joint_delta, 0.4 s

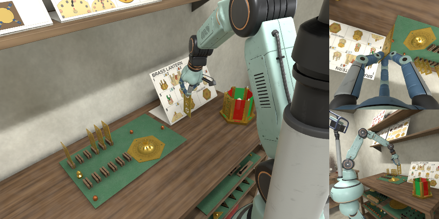R joints 28 22 100 11 34 -109, 519 -251 1069, 34 -10 -94, 28 96 0, 0, tips 0 -8 146, 6 5 146, -5 5 146. Torso joints 312. Base. Camera -61 406 1587, 61 -55 -57, -69 -72 -5

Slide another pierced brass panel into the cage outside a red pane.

R606531437535543408522t500521487i477485481m524484479
